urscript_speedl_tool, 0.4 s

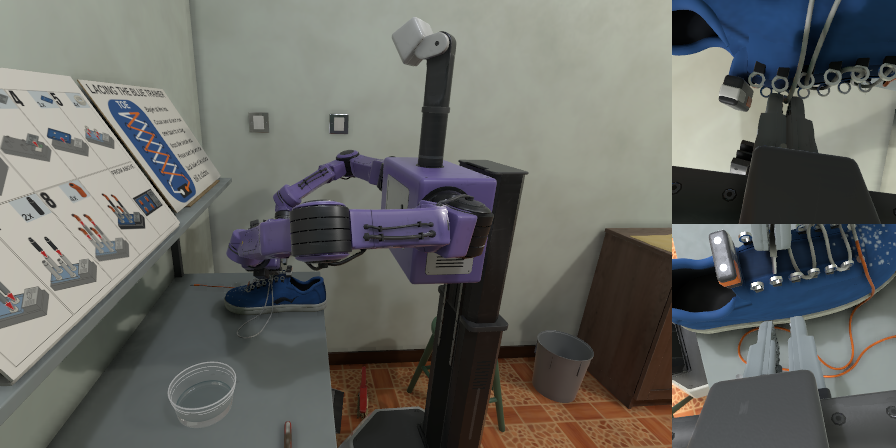R -160 457 1014, -3 79 -61, -100 0 4, 12. L -167 448 930, 17 63 76, -99 11 13, 4. Base. Camera 567, 1 31 95, 100 -2 0

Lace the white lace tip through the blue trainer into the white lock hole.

speedl(in_tool([0.015, -0.004, 0.029, -0.05, -0.51, 0.12]), a=5) # right
rq_move(221) # right
speedl(in_tool([-0.009, 0.000, 0.023, 0.00, 0.00, 0.00]), a=5) # left
rq_move(255) # left
set_base([0.000, 0.000, 0.000])
